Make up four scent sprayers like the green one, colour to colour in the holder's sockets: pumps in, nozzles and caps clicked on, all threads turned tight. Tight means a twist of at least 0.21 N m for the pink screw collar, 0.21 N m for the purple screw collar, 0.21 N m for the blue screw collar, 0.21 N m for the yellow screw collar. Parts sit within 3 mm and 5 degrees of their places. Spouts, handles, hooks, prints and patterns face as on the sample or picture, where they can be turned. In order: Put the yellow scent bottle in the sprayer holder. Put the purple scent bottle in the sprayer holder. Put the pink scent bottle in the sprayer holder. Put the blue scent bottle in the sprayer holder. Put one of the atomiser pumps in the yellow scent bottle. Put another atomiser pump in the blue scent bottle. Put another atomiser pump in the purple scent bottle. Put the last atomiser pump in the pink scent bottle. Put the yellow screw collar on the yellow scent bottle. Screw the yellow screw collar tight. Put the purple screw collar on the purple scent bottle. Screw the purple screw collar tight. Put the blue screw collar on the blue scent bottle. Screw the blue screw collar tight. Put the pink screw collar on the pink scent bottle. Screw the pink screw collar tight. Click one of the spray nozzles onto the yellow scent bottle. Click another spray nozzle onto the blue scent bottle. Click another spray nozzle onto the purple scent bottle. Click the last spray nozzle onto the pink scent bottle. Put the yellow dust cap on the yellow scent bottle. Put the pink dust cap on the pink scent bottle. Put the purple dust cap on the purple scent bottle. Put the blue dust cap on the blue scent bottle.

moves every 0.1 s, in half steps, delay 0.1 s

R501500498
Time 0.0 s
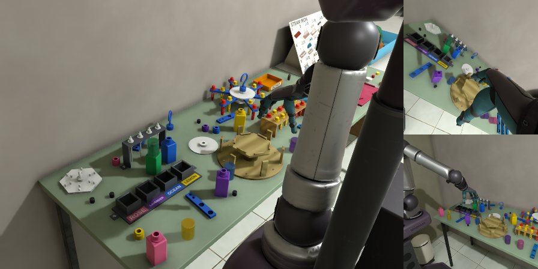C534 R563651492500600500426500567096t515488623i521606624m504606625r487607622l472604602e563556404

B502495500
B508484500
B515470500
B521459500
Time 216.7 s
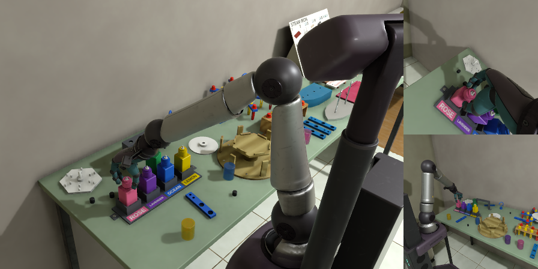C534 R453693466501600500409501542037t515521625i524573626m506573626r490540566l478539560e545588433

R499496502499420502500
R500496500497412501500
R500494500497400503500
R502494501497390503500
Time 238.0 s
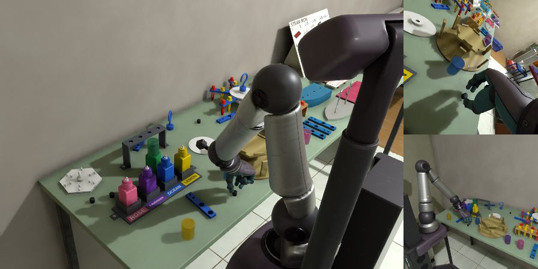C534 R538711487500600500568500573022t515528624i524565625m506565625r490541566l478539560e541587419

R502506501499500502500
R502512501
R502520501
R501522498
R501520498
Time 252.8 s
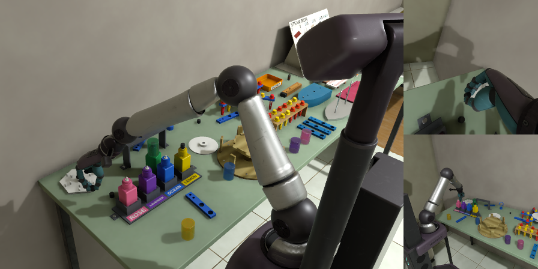C534 R427695473500600500401500517007t515533625i524555626m507557626r490540559l479540553e529600450

R565390525500578500500m499496498r500501499l500501499
R576408531500592500500
R582428536500602500500e525462387
R588448539500608500500r500501499
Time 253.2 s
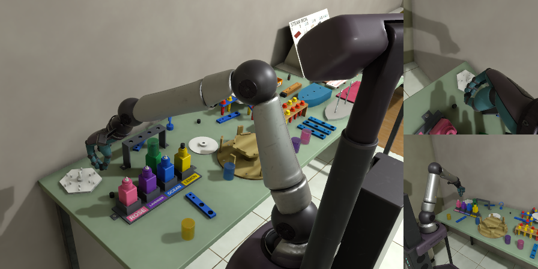C534 R436681476500600499416500554007t515534625i524555626m506556625r490541558l478541553e535590430

R592466540502612501500
R593480541503614499500
R593490541503614499500
R593496541503614499500
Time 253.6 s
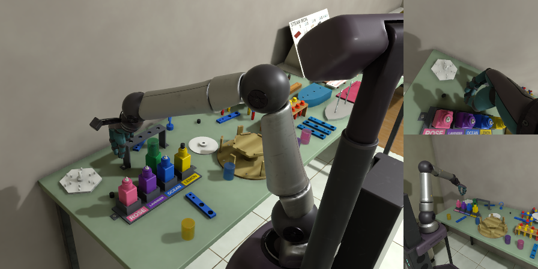C534 R450676482499600499462501593007t515534625i524555626m506556625r490542558l478541552e535588419

R593500541503614499500
R594502539503614497500
R591504538502612496500
R586506533502606496500
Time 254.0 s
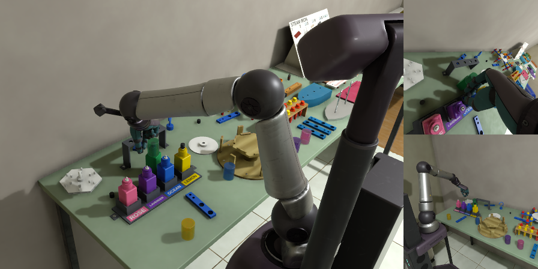C534 R467676489499600500532500595007t515534625i524555626m506556625r490542558l478541552e530590417

R576508530501594498500
R565512525501578498500
R551516519499558497500
R533520514498538499500
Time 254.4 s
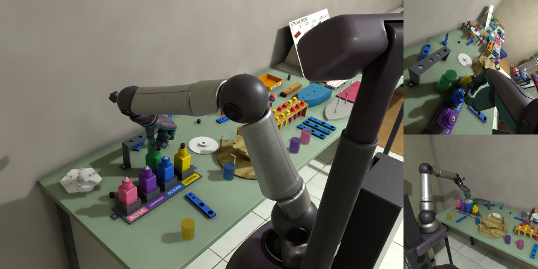C534 R477677494500600501572500570007t515534625i524555626m506556625r490542558l478541552e523594419

R518520508
R509514504500508500500
hold
hold
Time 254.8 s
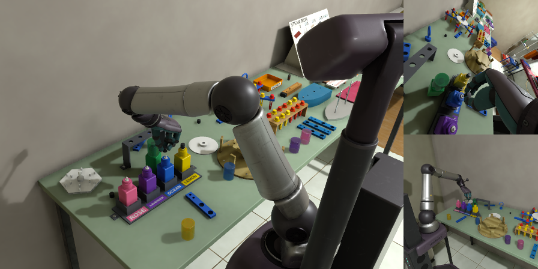C534 R479680495500600500577500563007t515534625i524555626m506556625r490542558l478541552e521595420

hold
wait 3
R502504501500500494500
R503512503503500488500
R503518503
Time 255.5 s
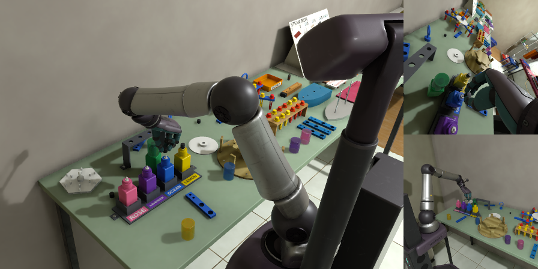C534 R479681495502600501578498563007t515534625i524555626m506556625r490542558l478541552e520596420

R504520502
R504514500
R503512499
R502508501
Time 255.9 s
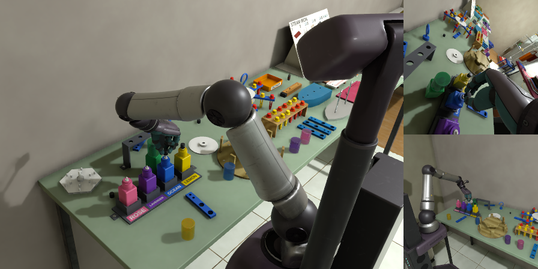C534 R480684495505600502577495563007t515534625i524555626m506556625r490542558l478541552e518597421

R502506501
hold
hold
hold
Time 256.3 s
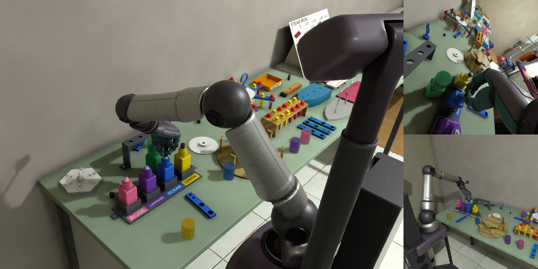C534 R480684495505600502577495563007t515534625i524555626m506556625r490542558l478541552e517598421

Rt501515495i498492497m500493497
Rt502524491i497488495m500489494
R503504499t503528488i497486494m499487493r499501499
R503506499l500501499
R501508498
